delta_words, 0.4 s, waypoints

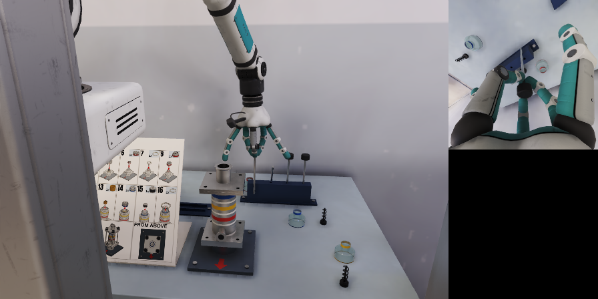R 91 359 971, 6 100 -3, 13 2 99, 4, tips 0 -8 142, 88 -29 145, 7 8 143, -7 9 143, -96 -31 143. Base. Camera 520, 0 34 94, 100 1 0

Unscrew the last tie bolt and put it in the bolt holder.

R right 0 open 3t500499499i500500500m501502500r499501499l500500500
